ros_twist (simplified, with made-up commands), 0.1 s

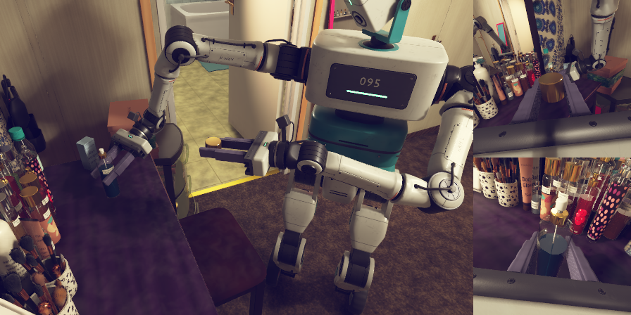R 413 -698 86, 89 -23 -39, -25 -97 0, 48. L 378 -347 265, 1 -99 -13, -100 -1 1, 38. Camera 1011 -43 739, -76 -27 -59, -35 94 2

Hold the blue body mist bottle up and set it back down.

right_twist: {linear: {x: -0.005, y: 0.056, z: 0.077}, angular: {x: 0.00, y: 0.02, z: 0.03}}
right_gripper: {position: 0.038}
left_twist: {linear: {x: 0.000, y: 0.000, z: 0.000}, angular: {x: 0.00, y: 0.00, z: 0.00}}
left_gripper: {position: 0.029}
